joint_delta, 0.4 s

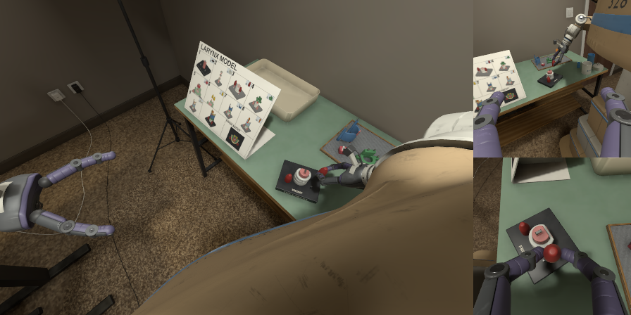R joints -50 8 56 136 -68 -25 138, 171 -427 125, 60 2 -80, 4 -100 1, 19, tips 0 -18 145, 0 18 146. L joints 48 45 -42 105 -65 36 132, 314 91 342, -24 -93 -28, -96 26 -4, 126, tips 0 75 146, 0 -74 147. Torso joints 611. Base. Camera 72 -37 667, 46 -28 -84, -53 -85 0

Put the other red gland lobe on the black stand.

R542453440394533473336485t500513495i500481492 L500500500501500500500500
